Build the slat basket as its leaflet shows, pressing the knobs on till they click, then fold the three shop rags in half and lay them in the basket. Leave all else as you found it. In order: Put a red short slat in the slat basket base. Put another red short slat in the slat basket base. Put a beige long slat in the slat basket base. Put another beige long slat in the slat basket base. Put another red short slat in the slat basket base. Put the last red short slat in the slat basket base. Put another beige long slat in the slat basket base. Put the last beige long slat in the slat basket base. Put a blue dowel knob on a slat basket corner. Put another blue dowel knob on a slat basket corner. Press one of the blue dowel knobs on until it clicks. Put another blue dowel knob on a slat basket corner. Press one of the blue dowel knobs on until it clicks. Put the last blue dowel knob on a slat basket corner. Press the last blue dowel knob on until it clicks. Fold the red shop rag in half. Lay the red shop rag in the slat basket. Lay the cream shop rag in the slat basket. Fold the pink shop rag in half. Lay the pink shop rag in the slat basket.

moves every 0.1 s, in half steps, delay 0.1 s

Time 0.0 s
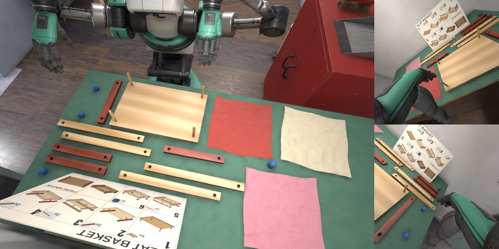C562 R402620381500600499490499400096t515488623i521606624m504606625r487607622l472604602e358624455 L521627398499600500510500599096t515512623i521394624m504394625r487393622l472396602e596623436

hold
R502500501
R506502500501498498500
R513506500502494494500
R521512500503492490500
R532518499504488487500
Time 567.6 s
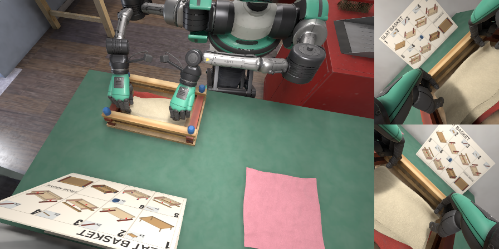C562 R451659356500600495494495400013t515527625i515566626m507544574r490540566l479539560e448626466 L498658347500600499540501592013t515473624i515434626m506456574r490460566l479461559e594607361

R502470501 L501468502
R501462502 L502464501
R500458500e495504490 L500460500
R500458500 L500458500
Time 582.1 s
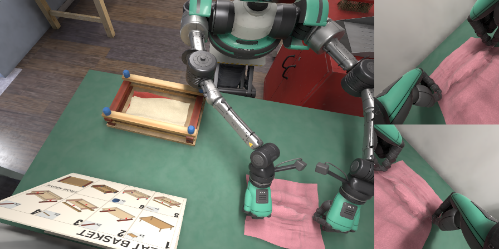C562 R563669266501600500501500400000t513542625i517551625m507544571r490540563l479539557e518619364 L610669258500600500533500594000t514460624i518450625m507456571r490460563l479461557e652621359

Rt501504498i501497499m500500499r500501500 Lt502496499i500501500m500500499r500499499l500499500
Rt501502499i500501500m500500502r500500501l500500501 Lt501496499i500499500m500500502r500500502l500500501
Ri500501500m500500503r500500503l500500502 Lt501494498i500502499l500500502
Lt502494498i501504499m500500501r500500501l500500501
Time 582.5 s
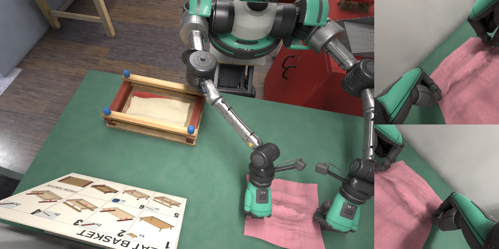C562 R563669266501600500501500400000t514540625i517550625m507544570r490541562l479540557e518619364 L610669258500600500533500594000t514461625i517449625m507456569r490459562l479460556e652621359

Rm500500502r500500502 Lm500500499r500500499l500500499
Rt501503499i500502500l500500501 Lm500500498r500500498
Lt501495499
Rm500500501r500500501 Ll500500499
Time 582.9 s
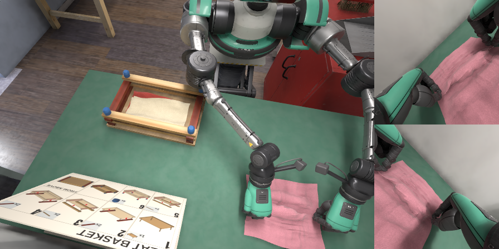C562 R563669266501600500501500400000t514539625i517550625m507544573r490541565l478539559e518619364 L610669258500600500533500594000t514460624i518449626m507456569r490459562l478460556e652621359

Lr500499499
Lt501495498i500503499
Lt501496498
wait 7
Li500502499
Lt501496498
Li501500500
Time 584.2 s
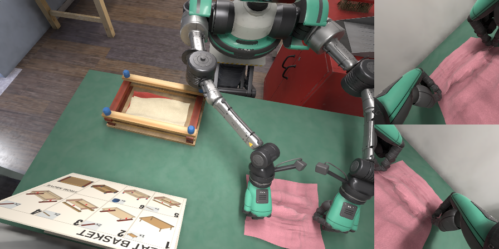C562 R563669266501600500501500400000t514539625i518550625m507544574r490541566l478539559e518619364 L610669258500600500533500594000t513461624i518451625m507456569r490459561l478460555e652621359

Lt501497499m500500501r500501501l501500501
Lt501495499
Li500500499m499500500l501500500
R500498500 L500498500m500500499
R500496500t501501499i500503501 L500494500t501498499i500498500m500500501r500500501l500500501
R500492500t501500499i500504501 L500492500t501501499i500494501m500500504r500500502
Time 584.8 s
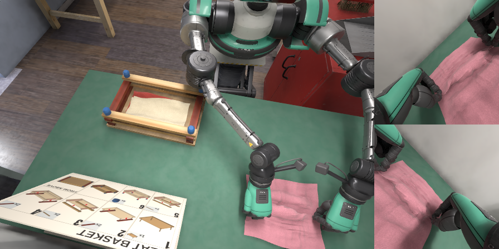C562 R563669266501600500501500400000t514539625i518550625m507544574r490541566l478539559e518619364 L610669258500600500533500594000t513461624i518451625m506456569r490459562l479460556e652621359

R499488502t501495499i499509500 L499488502t501506500i500488502m500500505r500499503l500501503
R499488502t500497500i499505500 L499488502t501502500i499492501r500500502
R499490502t500493500i498509499 Lt501506500i498488500m500500502r500500502l500500502
Rt500497500i499504500 L500496500t500502500i498494500
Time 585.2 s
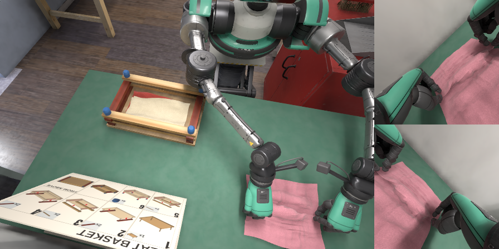C562 R563667266501600500501500400000t514536624i517556626m507544574r490541566l478539559e518618364 L610667258500600500534500594000t514465624i518446626m506457574r490459564l479461558e652620359

Rt501494500i499507500 L499498502t500506500i498490499
hold
L501498502i499496499r500501501
Rt500499500
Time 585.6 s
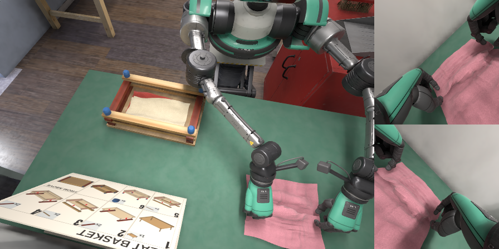C562 R563666266501600500501500400008t515530624i516563626m507544574r490541566l478539559e518618364 L610667258500600500534500594009t514470624i516436626m506457574r490459565l478461559e652620359

Lt501500500i499500500
Rt500497500i499503500 Lt501503500i499497500
hold
R501500502
hold
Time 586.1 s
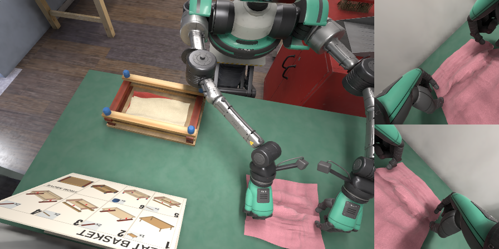C562 R563666266501600500501500400013t515528624i515567626m507544574r490541566l478539559e518618364 L610667258500600500534500594013t515473624i515434625m506456574r490460566l478461559e652620359

R499498502t500497500i500503500 Lt500503500i500496500
Ri500504500
Ri500503500
hold
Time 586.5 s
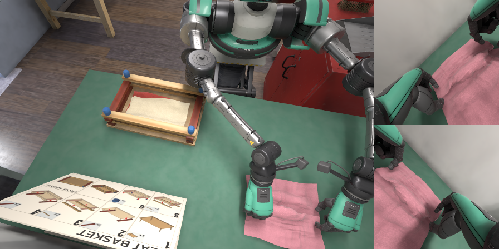C562 R563666266501600500501500400017t515525624i515569626m507544574r490541566l478539559e517617364 L610667258500600500533500594017t515476624i515430625m506456574r490460566l478461559e652620359

Rt500497500i500503500 Lt500503500i500497500
Rt500497500 L499498502
R501500502
L501498502
Rt500497501i500503500 Lt500503500i500496500
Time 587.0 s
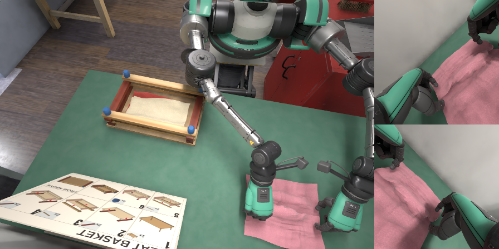C562 R563666267501600500501500400022t515522624i515573626m507544574r490541566l478539559e517617364 L610667258500600500534500594022t515479624i515427625m506456574r490460566l478461559e652620359

Rt500496501 L499500502i500497500
Rt500497500 L499500502
hold
Lt500501501i500501500
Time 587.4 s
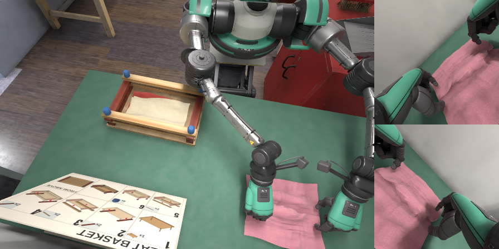C562 R563666267501600500501500400027t515518625i515576626m507544574r490541566l478539559e517618364 L610667259500600500534500594026t515481624i515424625m506456574r490460566l478461559e653620359

hold
R499498502t500497500i500502500 Lt501503500i500497500
Ri500503500 Li500497500
hold
Lt500501500
Rt500498500i500502500 Lt500502500i500498500
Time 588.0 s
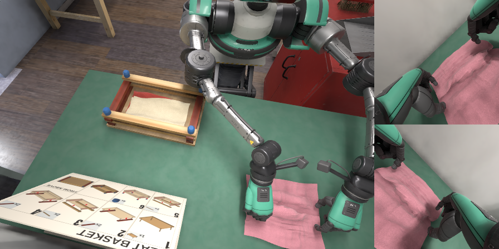C562 R563666267501600500501500400032t514515624i515580626m507544574r490541566l478539559e517617364 L610667259500600500533500594032t515486624i515421625m506456574r490460566l478461559e653620359

L499498502
hold
R501500502t501499500
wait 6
R500500500t500502500i500497500 L500502500t500498500i500503500
R501504498t500507499i501494499 L499506498t500493500i500506500m500500499r500500499
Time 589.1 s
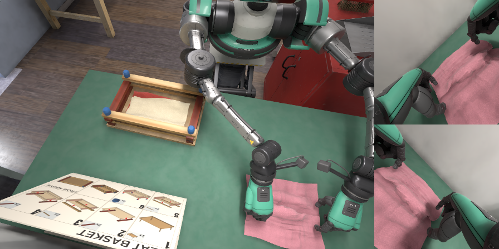C562 R563666267501600500501500400034t515513624i515580626m507544574r490541566l478539559e516617364 L610667259500600500533500594033t515486624i515420625m506457574r490460566l478461559e653620359

R503506497t500502500i500498500 L499508498t500498500i500502500m500500499r500499500
R504508495t500504500i500495500 L499508496t500496500i500505500m499500500
R504508495t500503500 L499508496i500503500m500500501
R504510495t500504500 L497510495t500491499i501510499m500500499r500500498l501500499
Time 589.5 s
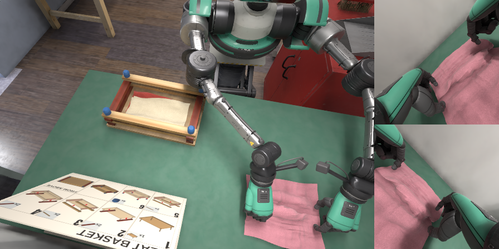C562 R563668266501600500501500400028t515517624i515576626m507544574r490541566l478539559e518618364 L610668258500600500533500594027t515482624i515424625m506457574r490460566l478461559e652620359

R503510497t500506500i501493499 L497510497t500499500i500502500m501500500r500501500l501500500
R502510499t501514498i502485497m500500497r500500497l501500498 L499510498t500497500i500505500
R500512500t500501500i500498500m499500500r500499500l501500500 L500512500t499502501i499497501m500500501r500500501l500500501
R500512500t500495501i499507501r500500501 L500514500t500502500i500497500
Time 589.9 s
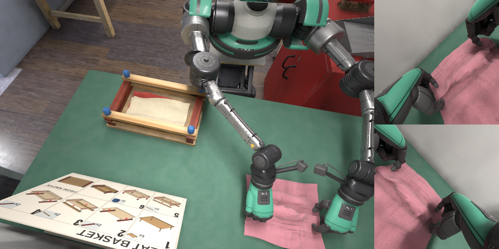C562 R564670265501600500501500400015t516525624i516567625m507544573r490541565l478539559e521620364 L609671257500600500534500594020t515478624i516430625m507457574r490460566l479461559e650622358

R500512500m500500502 L500512500i500496500
R500510500t499496500i499505500l500500501 L500510500
R500508500t500495500i500505500 Lt500503500i500495500
L499506502500498500500i499494500
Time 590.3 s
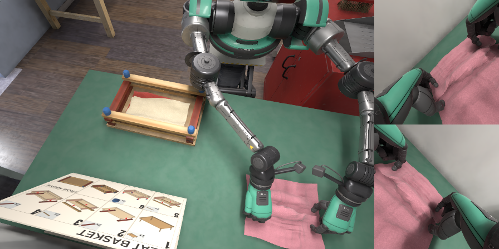C562 R564673265501600500501500400022t515521625i515573625m506544574r490540566l479539559e521621364 L609673257500600500533500594022t515480624i515428625m506457574r490460566l479461560e650623358

Rt500495500 L500506500
R500504500t499494500 L500506500500500500500t500502500i499494500
Ri499501500 Lt500503501i499494501
Rt499493500i499503500 Lt501505501i500493501
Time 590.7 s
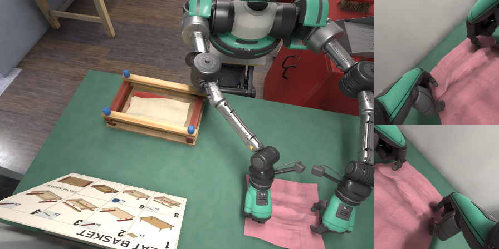C562 R564673265501600500501500400025t515519624i515576625m506544574r490540566l479539560e522621364 L609673257500600499533501594025t515481624i515426625m506457574r490460566l479461560e651623358

R500504500502500501500t499492500i499505500 Lt501507501i500492501
Rt500492500 Li500493500
Ri500506500 Lt501508500
Lt501508500i500495499
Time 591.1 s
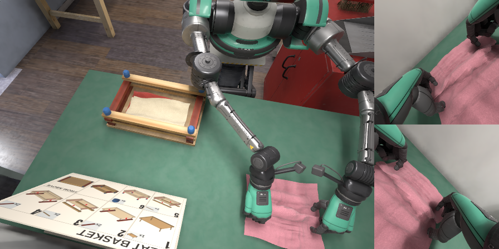C562 R564673265501600500501500400033t514512624i515577625m506544574r490540566l479539560e522621365 L609673257500600499533501594029t515482624i515420626m506457574r490460566l479461560e651623358

Rt500502500i500506500
Rt501500500i500509500 Lt501511500i500496500
Rt501500501i500510500 Lt501511500i500501500
Rt500500501i500509500 L502506501t501511500i500503500
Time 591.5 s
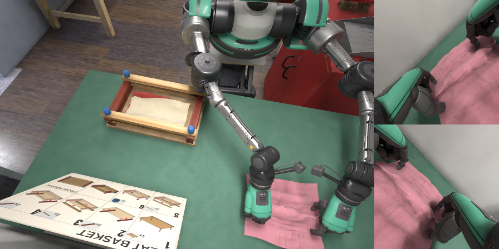C562 R564673265501600500501500400036t515510624i515579625m506544574r490540566l479539560e522621365 L609673257500600499533501594034t515485624i515415625m506457574r490460566l479461560e650623358

Ri500507500 Lt501509500
Rt500497500 Lt501511500i500500501
Ri500499500
Rt500493500i500500501 Lt501511500i500497501
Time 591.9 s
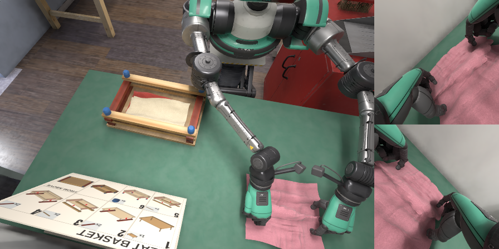C562 R564673265501600501501501400041t515510625i515588625m506544574r490540566l479539560e522621365 L609673257500600499533501594039t515490624i515417625m506457574r490460566l479461560e650623358

Rt500492500 Lt501508500i501495500
Rt500492500 Lt499500500i501495499
Lt499492500i500504499m500500499r500500499
Rt500507500i500494500m500500499r500500499l500500499 Lt500480500i501515499m500500497r500500497l500500498
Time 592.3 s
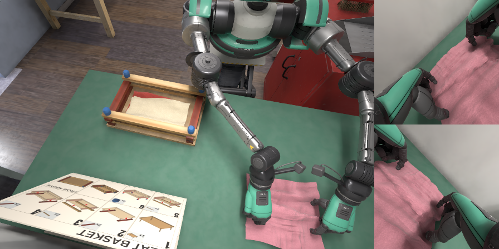C562 R564673265501600500501500400047t515504625i515588626m506544574r490540566l479539560e522621365 L609673257499600499533501594050t516501624i515416626m506457574r490460566l479461560e651623358

Rt501520499i502482499m500500497r500500497l500500497 Lt501469498i502527496
Rt501531497i502472497 Lt501474498i502522497m500500497r500500497l501500497
Rt501526496i502475496m500500497r500500497 Lt501481498i501511498m500500497r500500497
Rt501517496m500500497l501500498 Li499501500
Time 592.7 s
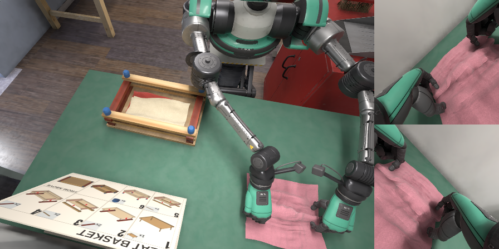C562 R564673265501600500501500400024t515519624i516572625m506544572r490540564l479539557e522621365 L609673258500600499533501594018t516480624i517438623m506457571r490460563l479461557e651623358

Rt500500499i500503500m500500499l501500499 Lt500499500i499493502m500500499r500500499
Rt499481503i498520503m500500502r500500502l500500502 Lt499511501i498481503m500500502r500500502l500500502
Rt499470503i498529503m500499504l500499502 Lt499519501i498473503r500499504
Rt499472502i498528502m500500504l500499502 Lt500520501i499476501m500500505
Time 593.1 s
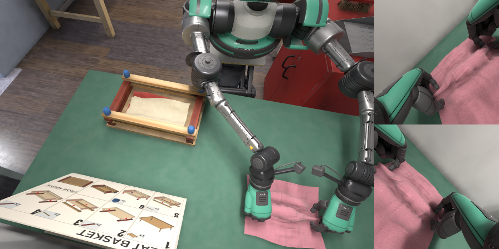C562 R564673265501600500501500400011t516529622i517565623m507544570r490540563l479539556e522621365 L609673257500600499533501594018t516478624i516432624m506457569r490460562l479461557e651623358

Rt499478499i499523499r500500502l500500502 Lt500517499i500479499r500500502l500500502
Rt500492500i500515498 Lt500511499i500483498
Rt500499500i500511498 Lt500508499i500489498
Rt500499500i500511498 Lt500509499i500499500
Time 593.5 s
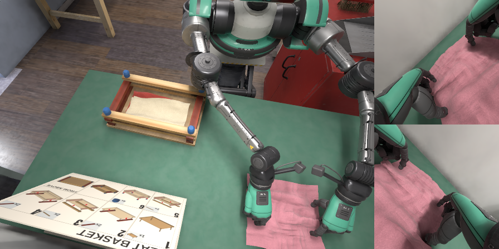C562 R564673265501600500501500400054t515499624i515593625m507544574r490540566l479539559e522621365 L609673257500600499533501594050t515496624i515406625m506457574r491460566l479461559e651623358

Lt500509499i500504501
Rt500498500i501502500 Lt500509499i500503501
Rt500496501i501496502 Lt501509499i500500501
Rt500495500i500495502
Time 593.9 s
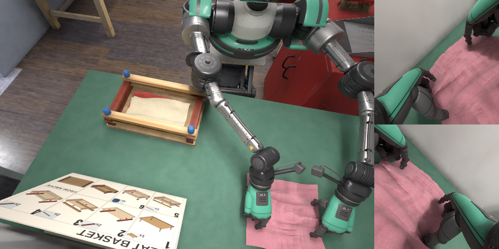C562 R564673265501600501501501400059t515499624i515603623m507544574r490540566l479539559e522621365 L609673257500600499533501594057t515503624i515405625m506457574r491460566l479461560e650623358

Ri500496501 Lt500503499
Rt500493499i500500501 Lt500502500i500497500
Rt500493499 Lt500498501
Ri500501500 Lt500496501i500496499
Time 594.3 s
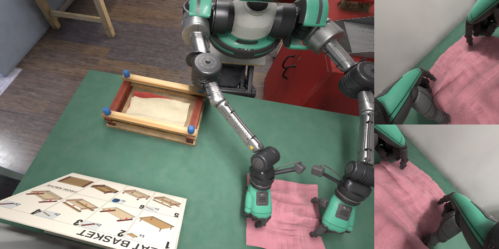C562 R564673265501600500501500400062t515495624i515599625m507544574r490540566l479539559e522621365 L609673257499600499533501594064t515509623i515405626m506457574r491460566l479461560e651623358

Rt500499500 Lt500495501
Rt500509502i500495501m500500499 Lt500495501i500497499
Rt500520503i500485502m500500497r500500497l500500498 Lt499495501
Rt501530503i501474502l501500497 Lt499494501
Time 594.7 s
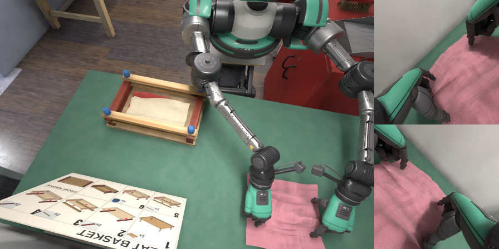C562 R564673265501600500501500400063t515492624i515597626m507544574r490540566l479539559e522621365 L609673257500600499533501594063t515508624i515402625m506457574r491460566l479461560e651623358

Rt501527501i501476501m500500497r500500497 Li499498500
Rt501518501i501485500m500500498r500500498 Li499497500
Rt500502500i500502499m500500499r500500499 Lt500496501
Rt500485499i499521498m500500502r500500502l500500502 Lt500497501i500499500
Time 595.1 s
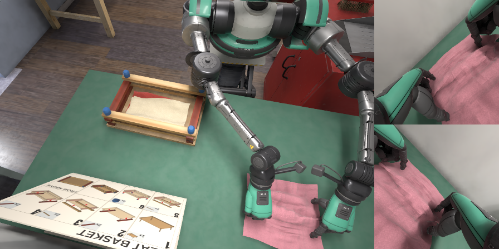C562 R564672265501600500501500400026t515516627i516571629m507544570r490540562l479539557e522621365 L609673258500600499533501594062t515505624i515400625m506457574r491460566l479461560e651623358

Rt500476497i499532496m500500504r499501503l500500503
Rt500473496i499533495r500500502l500500502 Lt500497501i501501500
Rt500479495i500529493r500500502l500500501 Lt500493501i500504501m500500499
Rt500492497i501521493 Lt501486502i501512503m500500497r499500498l500500498
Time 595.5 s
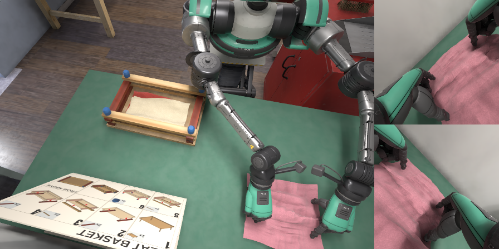C562 R564672266501600500501500400057t515496625i515592627m507544574r490541565l479539559e522621365 L609673258500600499533501594062t515505624i514399625m506457574r491460566l479461560e651623358

Rt500499500i501513495 Lt501481501i501517503r500500497
Rt500505502i501500500 Lt501487501i501511502m500500497r500500497l501500497
Rt500515504i500482505m500500498r500500498l500500499 Lt500491500i500508501m500500497r500500497
Rt500501500i500494502m499500500r499500500l500500501 Lt500497500i500503500m500500497r500500497l501499498
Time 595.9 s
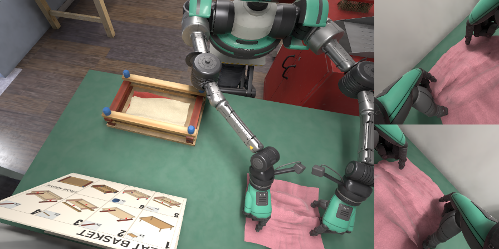C562 R564673265501600500501500400074t515488623i516611622m507544574r490540566l479539559e522621365 L609673257500600499533501594046t515494626i515409627m506457571r490460563l479461557e651623358

Rt500499500m500500501r500500501 Lt500499500i500501500m500500497r500500497l500500498
Rt500495499r500500501l500500501 Lt500501499i500499499m500500497r500500497l500500498
Rt500496499 Lt500502499i500498499r500499498l500499498
Rt500497499 Lr499498500l500499499
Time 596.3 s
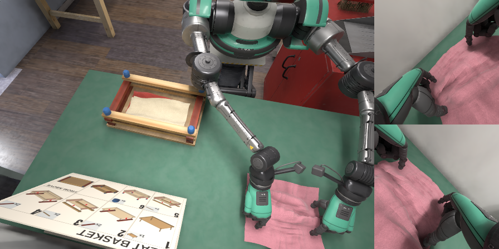C562 R564673265501600500501500400068t515491624i515604624m506544574r490540566l479539560e522621365 L609673257500600499533501594046t515493625i515409627m506456567r490460560l479461555e651623358

Lt500501500i500500499m500500501r499499501l500500501
Lm500500503r500500502l500501502
Ri499501500 Lr500500503l500501502
Rt500501500 Lt500499500i500501500m500500503l500500502
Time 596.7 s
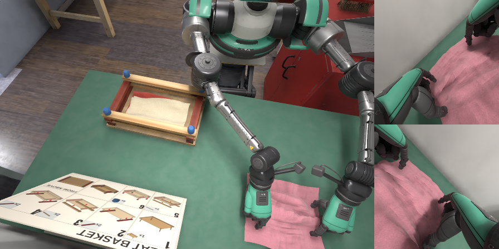C562 R564673265501600500501500400070t515488623i515604624m507544574r490540566l478539560e522621365 L609673257500600499533501594046t515494625i515408626m506457568r490459560l479460555e651623358

Ri500499500 Lm500500502r500500502
Ri500498500 Lm500500502l501500501
Ri500498500 Lr500501501l501500501
Ri500497501 Lm500500501
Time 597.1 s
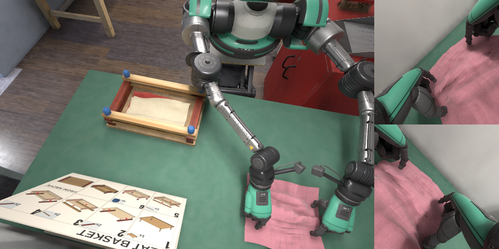C562 R564673265501600500501500400070t515489623i515604624m507544574r490540566l478539560e522621365 L609673257500600499533501594046t515493625i515409626m506457571r490459563l478460557e650623358

R500500500i500496501 Lr500500501l500500501
Ri501495502 Lm500500501
Ri501494502
Ri501494502
Ri500494501
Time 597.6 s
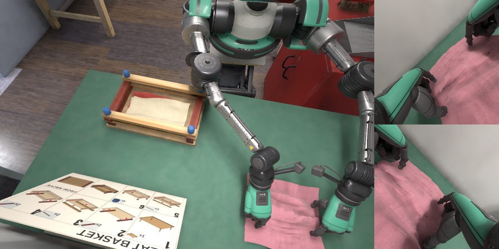C562 R564673265501600500501500400068t515489623i515601625m507544574r490540566l478539560e522621365 L609673257500600499533501594046t515494624i515409626m506457572r490459564l479460558e650623358

Ri500494501
hold
hold
Ri500496501
Ri500495501
hold
hold
Ri501494501
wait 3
Ri500495501
Ri500494501
hold
hold
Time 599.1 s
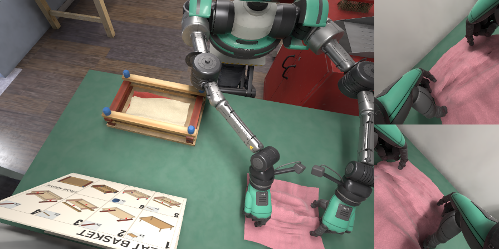C562 R564673265501600500501500400065t515489623i515595626m507544574r490540566l478539560e522621364 L609673257500600499533501594046t515493624i515409626m506457572r490459564l479460558e650623358

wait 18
L502502501
L502496501
R500498500 L502490501
R499494502 L500484500
R501488502 L500484500t500509500i500496500m500500502r500500502l500500501
R499484502 L500488500t500513500i500492500
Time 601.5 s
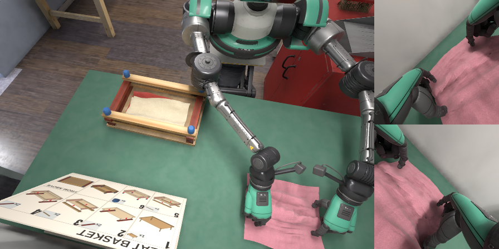C562 R564672265501600500501500400064t515489623i515592627m507544574r490540566l478539560e522621364 L609672257500600499533501594045t515493625i515409626m506457572r490459564l479460558e651622358

R500482500i500508499 L500494500
R500486500i500512498 Ll501501501
Ri500512498
hold
